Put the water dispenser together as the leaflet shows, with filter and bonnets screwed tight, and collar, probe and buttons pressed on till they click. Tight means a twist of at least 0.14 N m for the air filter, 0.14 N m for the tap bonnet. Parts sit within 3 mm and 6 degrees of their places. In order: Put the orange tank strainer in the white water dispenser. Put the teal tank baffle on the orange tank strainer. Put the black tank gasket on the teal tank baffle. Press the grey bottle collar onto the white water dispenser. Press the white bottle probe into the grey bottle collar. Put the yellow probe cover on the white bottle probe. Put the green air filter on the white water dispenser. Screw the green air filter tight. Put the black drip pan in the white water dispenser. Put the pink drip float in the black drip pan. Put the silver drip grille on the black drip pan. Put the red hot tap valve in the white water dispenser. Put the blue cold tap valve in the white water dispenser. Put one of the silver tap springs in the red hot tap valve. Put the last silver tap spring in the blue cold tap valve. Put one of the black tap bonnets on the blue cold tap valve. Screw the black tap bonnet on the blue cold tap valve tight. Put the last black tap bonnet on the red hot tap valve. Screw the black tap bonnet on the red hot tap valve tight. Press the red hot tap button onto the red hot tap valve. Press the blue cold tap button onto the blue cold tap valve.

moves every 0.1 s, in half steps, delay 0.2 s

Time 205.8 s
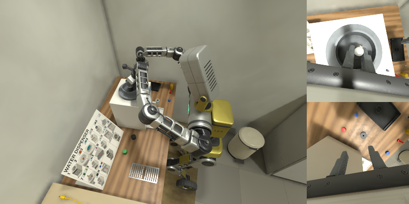C549 R473704495500600500584500555050e544655499 L455676437456585530556500583017e491645351

L500510500
L500512500
L500512500
L500514500
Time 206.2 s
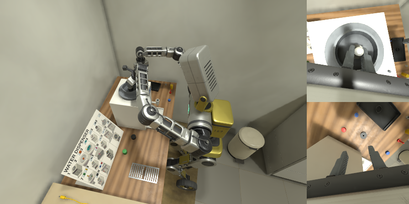C549 R473704495500600500584500555050e544655499 L455679437456585530556500583017e490646351

L500514500
L500518500
L500522500
L500524500
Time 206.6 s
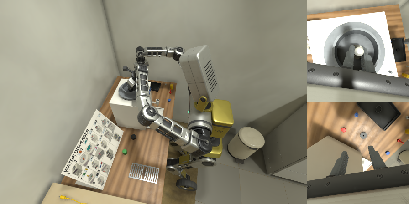C549 R473704495500600500584500555050e544655499 L455680437456584530556499583017e490647350

hold
hold
L498500500500500500500
hold
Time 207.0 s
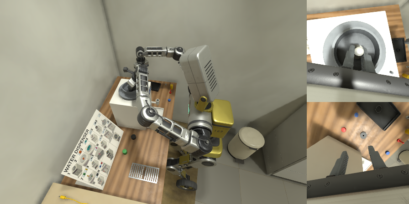C549 R473704495500600500584500555050e544655499 L455681437455584531556499583017e489647350

hold
hold
L498502500500500500515
L498502500500500500513
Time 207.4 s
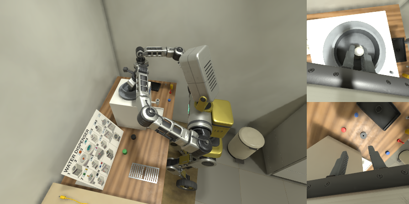C549 R473704495500600500584500555050e544655499 L455681437455584531556499583017e489647350

hold
hold
hold
hold
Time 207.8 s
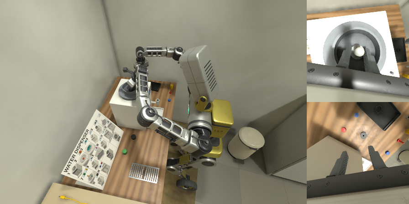C549 R473704495500600500584500555050e544655499 L455681437455584531556499583030e489647350

L500496500
L502488500498500498500
L502474500496500496500
L502452502
L510436498496500496520
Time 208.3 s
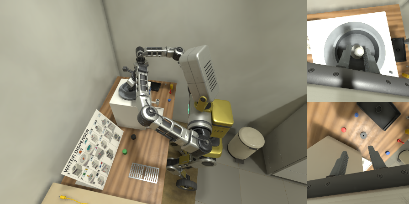C549 R473704495500600500584500555050e544655499 L455679437456585530556500583030e490647350

L540438490490500486500
L566450484484500478500
L570474484484500478500
L556494488490500484500
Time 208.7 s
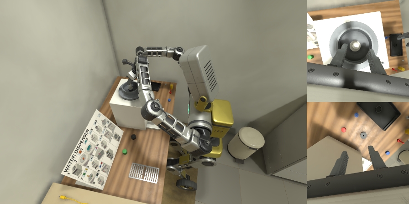C549 R473704495500600500584499555050e544655499 L461667436463590525556500583050e494641354

L530502492496498492500
L508502496498498498500
hold
hold
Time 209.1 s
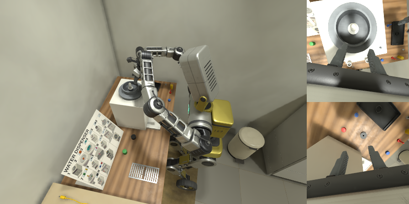C549 R473704495500600500584500555050e544655499 L471665433472594519555500583050e497638356

B500500498
B500500488
B500500472
R502500502 L502500504 B500500455
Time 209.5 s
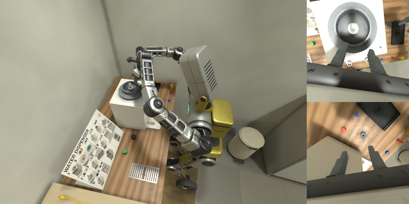C549 R473704496500600500584499554050e545655499 L471665434472594519556500583050e497638357

R502500504500502500500 B500500443
R502500502 L502500502500502500500 B500500437
R502500500 B500500436
B500500440
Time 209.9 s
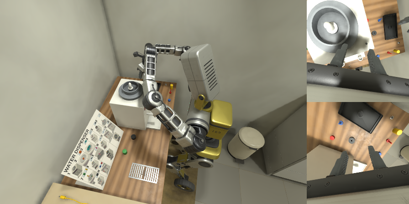C549 R492704510500600500591499540050e560655502 L481665449475594522567500574050e496638367

B500500449
B500500463
B500500480
R496500498 L498500498
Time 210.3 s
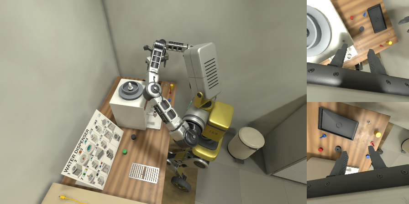C549 R517704523500600500597500524050e583655503 L495665465479594526579500561050e495638382

L496500498500498500500
hold
L500500500500500500500
hold
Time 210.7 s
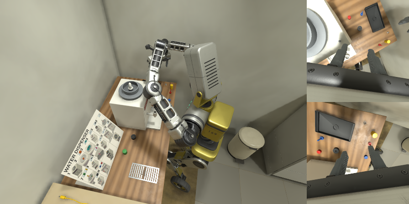C549 R519704523501600500597499522050e587655502 L496665466480594527580500560050e495638385

hold
R512524498508506502500 L492506472498496498500
R526552496518514504500 L486512442494494494504
R540576494526520504500 L478516414490492492500
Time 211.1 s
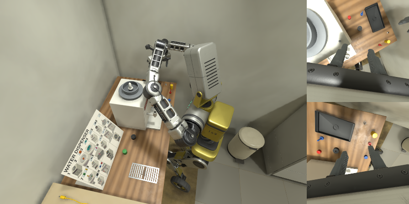C549 R519704524500600501598499522050e587655502 L496665465480594526580500560050e495638385

R552592494532524504500 L472522396488488490500
R558598494534524502500 L468526388488486488500
R556598492534524502500 L466528388488488488500e448506410
R552600492534526500500 L464530388488488490500e460500404
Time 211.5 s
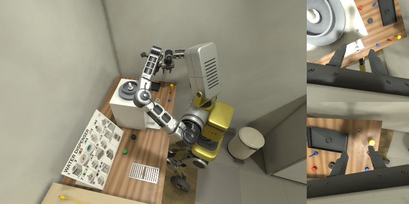C549 R529722522500597523600499505050e599661504 L491669445484597519575500566054e483639372

R548598494532526498500e500542504 L464530388488488490500e464510406
R536582498528522496500e488544506 L460534392488488490500e468522408
R524562500520516498500 L458538394488488490500
R510534500512508500500 L458540396490486490500
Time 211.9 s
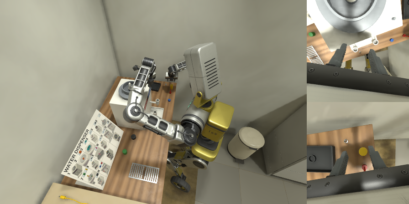C549 R540744521507589545599499486050e604670505 L483676421490599510569499572054e473642351

L458542398492488490500
L456546400494488492500
L454550404494488494500e502538408
L452554408494490494500
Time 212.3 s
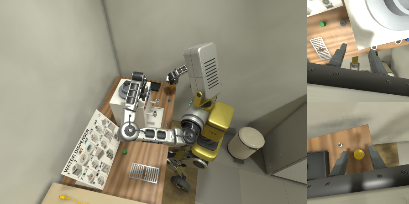C549 R542750521510585552598500481050e601674505 L474685398497600503562499579054e468650330

R500500500 L452556412496490496500
L452562414496490496500
L450568420496490498500
L450574426498490498500
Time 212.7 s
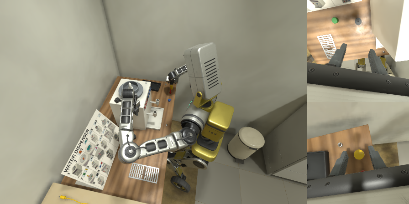C549 R542750521510585552598500481050e602674505 L463697378501600500555499584054e469659310

L452580432498490498500
L454586440498490500500
L456592448500492502500
L462600458500492502500
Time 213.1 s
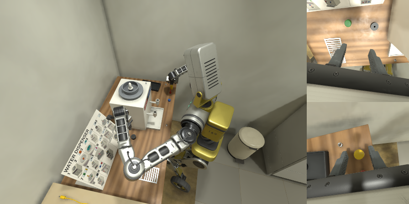C549 R542750521510585552598500481050e602674505 L452715361503600499548500588054e474669296

L468606468500490502500
L478610484502490502500
L486610494502492504500
L494592502500494504500e490516514
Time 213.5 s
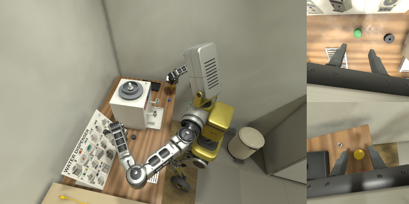C549 R542750521510585552598500481050e602674505 L444737353502600499542500591054e478676291

L500568508500494502500
L502534508
L502510502
hold
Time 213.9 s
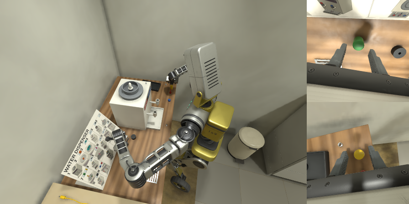C549 R542750521510585552598500481050e601674505 L444756353501600499538500593054e476680293

hold
hold
R500514498 L500500500
R498528498
R498534500
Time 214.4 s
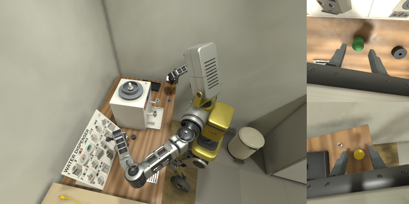C549 R542750521510585552598500481050e601674505 L444756354501600499538500593054e476681293

R498532500
R500526500
R500520500
R500512500
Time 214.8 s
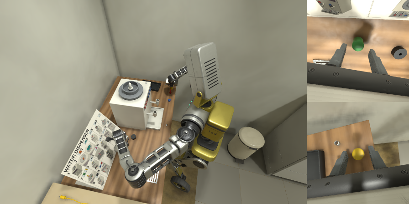C549 R542758521510585552598500481050e599676506 L444756354501600500538500593054e476681293

hold
hold
R502500498500500498460
R502500500500500498460
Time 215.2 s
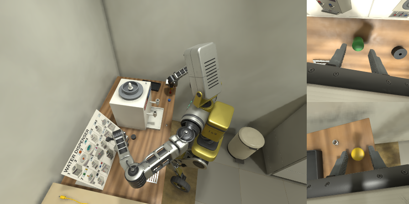C549 R542760521510585552598500481050e598677506 L444756354501600499538500593054e476681293

R500500500498500500470
hold
hold
hold
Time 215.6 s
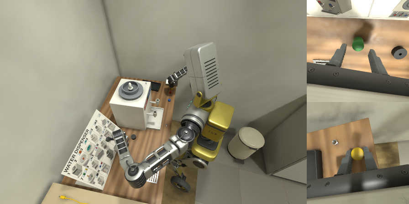C549 R542760521510585551598499481027e598677506 L444756354501600499538500593054e476681293

R500484500
R494464498502500500500
R470440488502492500500
R446420478500482500500
R434412466500476500500e468464498
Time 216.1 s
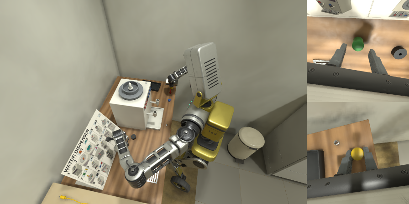C549 R542756521510585551598500481027e599676506 L444756354501600499538500593054e476681293

R430412456500474500500
R428414452500474500500
R428416450500476500500
R430416446500476500500
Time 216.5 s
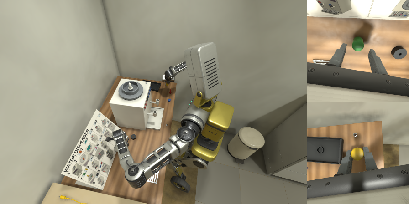C549 R528737513501585552600500498027e593669505 L444756354501600500538500593054e476680293

R430416444500476500500
R430418442500476500500e444454478
R430418442500476500500e446452474
R430418440500476500500
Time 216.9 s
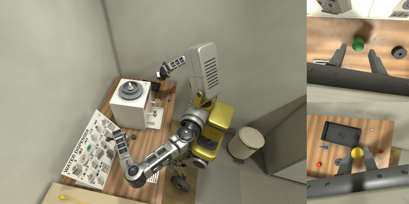C549 R512718501491585552599500517027e582660503 L444756354501600499538500593054e476680293

R432420438500476500500
R432424436500478500500
R430424434500478500500
R430424432500478500500
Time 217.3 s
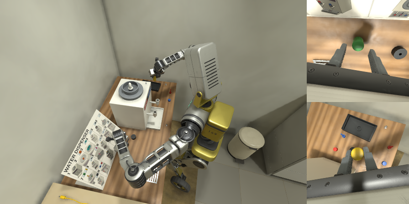C549 R497700488482585549594499535027e569650496 L444756354501600499538500593054e476681293

R432426430500480502500
R432428428500480502500
R432430428500480500500
R432432424500480500500
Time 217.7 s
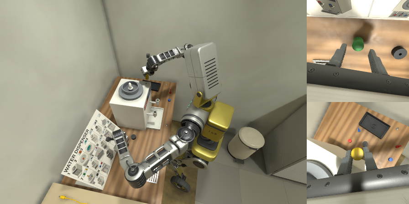C549 R482683473475585546587499549027e557643486 L444756354500600499538500593054e476681293

R432438420500482502500
R434444414500482502500
R436452414500482500500
R448472424500484502500
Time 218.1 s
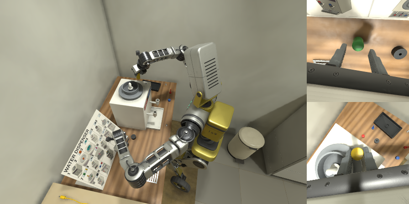C549 R467668455469586541579499561027e544637469 L444756354500600499538500593054e476681293

R464490440500488502500
R482496468
hold
hold
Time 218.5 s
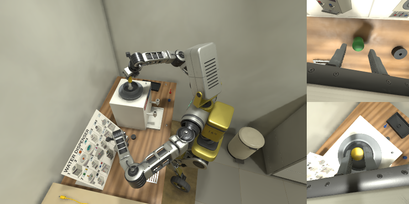C549 R455662439464586537571499570027e535636452 L444756354501600499538500593054e476681293

R500500502
hold
R500502500
R502504502
R502508502
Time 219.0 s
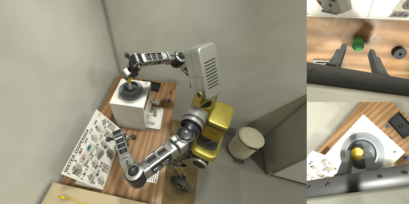C549 R455661437464585537571500571027e535636450 L444756354501600500538500593054e476681293

R502510500
R500510500
R500512502
R500512502
